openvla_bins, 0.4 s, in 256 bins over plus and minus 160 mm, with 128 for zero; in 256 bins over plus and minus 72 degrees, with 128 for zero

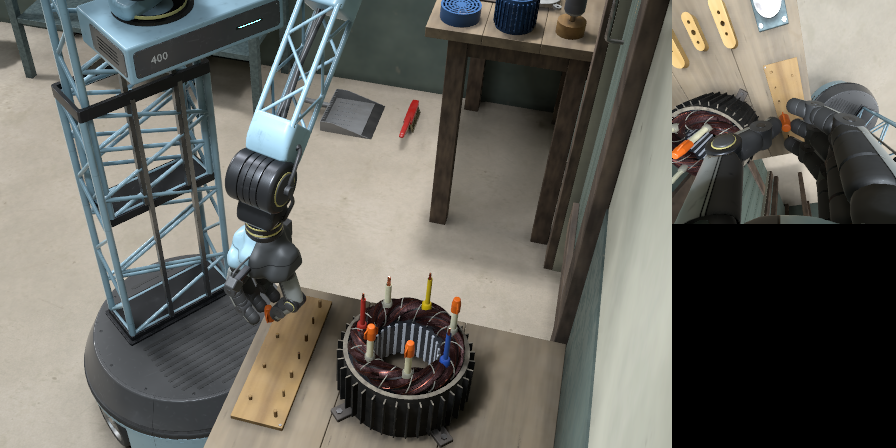R -113 139 1475, -1 74 68, -84 -37 39, 10, tips 0 -15 175, 30 12 176, 0 18 178, -30 12 177. Base. Camera 2140, 1 -73 -68

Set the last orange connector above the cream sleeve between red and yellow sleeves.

186 86 122 128 82 85 0 128 128 128 128 128 128 128 128 128 128 128 128 128 128 128
